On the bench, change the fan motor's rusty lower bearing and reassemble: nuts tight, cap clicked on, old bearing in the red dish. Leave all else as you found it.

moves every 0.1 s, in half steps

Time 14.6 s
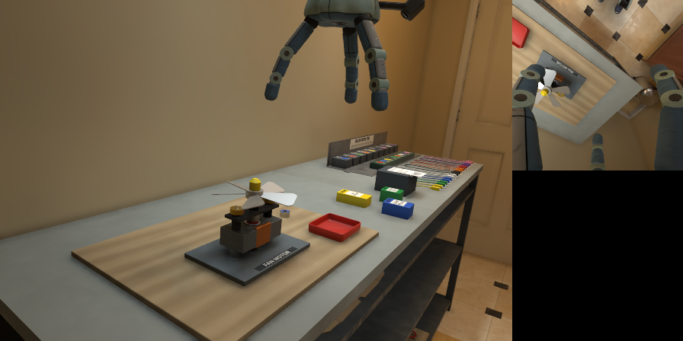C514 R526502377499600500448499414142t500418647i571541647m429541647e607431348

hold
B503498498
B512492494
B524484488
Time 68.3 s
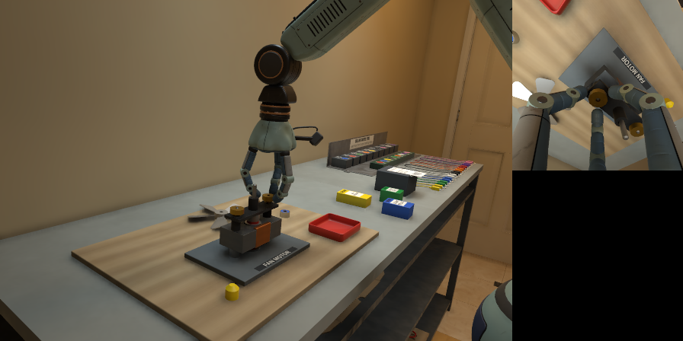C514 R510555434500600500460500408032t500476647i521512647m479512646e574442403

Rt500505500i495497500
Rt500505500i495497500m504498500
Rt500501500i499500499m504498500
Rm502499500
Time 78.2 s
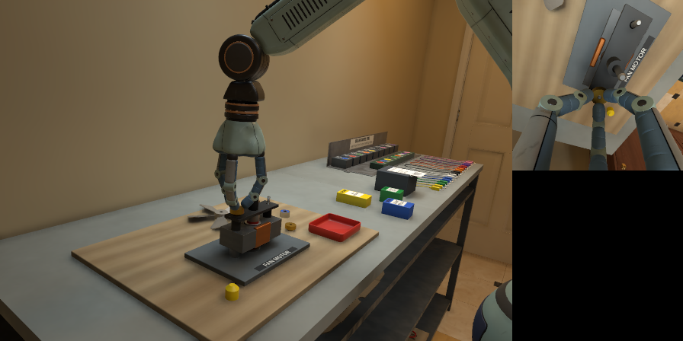C514 R494553415499600500577501436014t500485647i513509648m489508646e566445396

R501512498499428497500m488511506
R501512498499472497500i498495498m489511505
R500512500500494500500m488510505
hold
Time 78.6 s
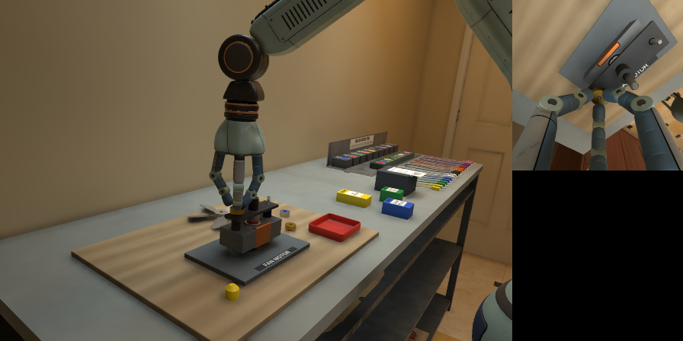C514 R494553415499600500589501455015t500485647i514508647m488509646e566445396

Ri497495498
R501512498i497496498
R501506498m488509506
R501500498501508498500m488508506
R501498498501550498500i496497498
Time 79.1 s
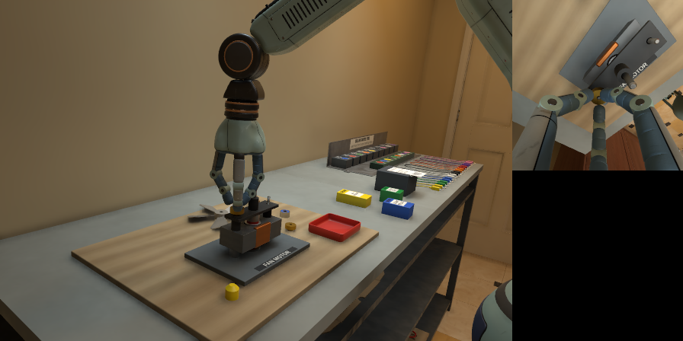C514 R494553415500600500586500448019t500485647i512505646m481514651e567445396

R501500498501594498500i499501499m493503502
R500498500500614500500i501503501m506494497
R500498500500618500500i502503501m509492495
R500500500500622500500m508493496
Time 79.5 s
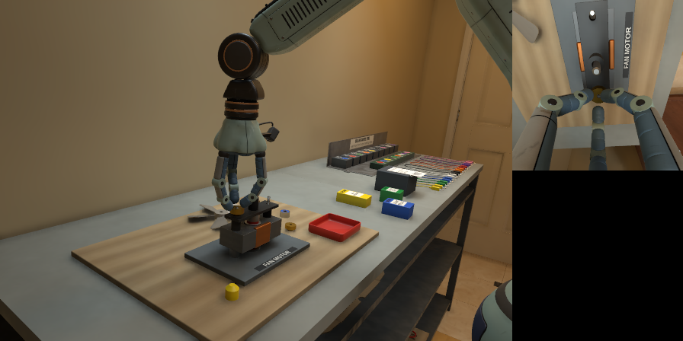C514 R494553415500600500530500405017t500485647i512507646m482511649e567445396

R498500499502622501500
R500500500500620500500m502498499
R500500500500620500500
R500502500500622500500
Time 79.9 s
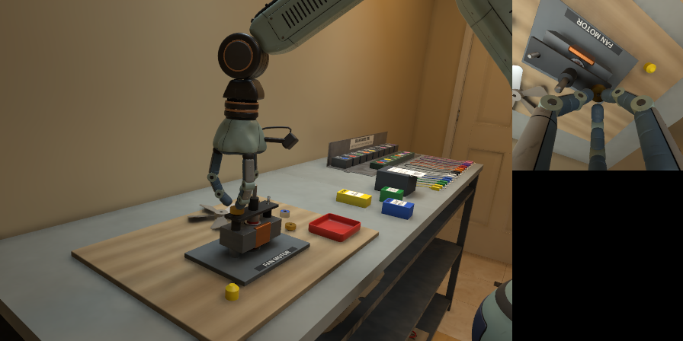C514 R494553415500600500435500424014t500485647i513507646m486508647e567445396

R500502500500618500500
R500500500500622500500
R500500500500622500500
R500500500500622500500
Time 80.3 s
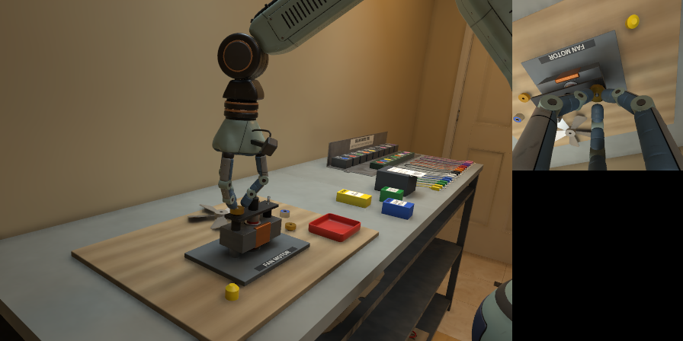C514 R494553414500600500400500493014t500485647i513507646m486508647e566445396

R500500500500620500500
R500500500500620500500
R500502500500618500500
R500502500502620501500
